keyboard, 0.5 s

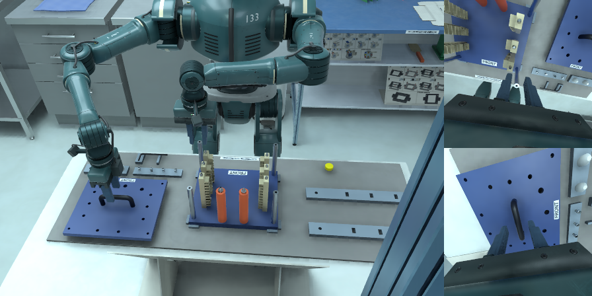R -339 804 723, 0 100 0, 9 0 100, 42. L -95 710 826, -1 100 0, -99 -1 11, 26. Base. Camera 901, -3 67 74, 100 4 0

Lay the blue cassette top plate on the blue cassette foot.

L> a70 f81 w35
